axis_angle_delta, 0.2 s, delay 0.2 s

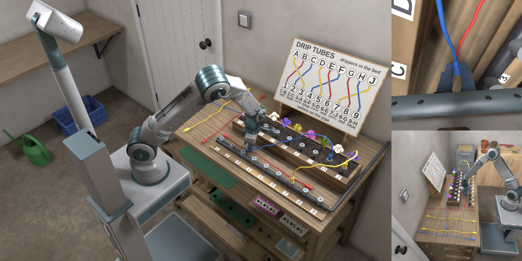R 492 -183 26, -4 6 -100, -90 -44 0, 12. Base. Camera -359 -851 1149, 46 57 -68, 72 -69 -9

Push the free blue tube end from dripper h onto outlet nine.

position: -0.5 -2.5 8.0; rotation: -0.83 -0.50 0.25 6.8; gripper: 0.0
base: 0.0 0.0 0.0
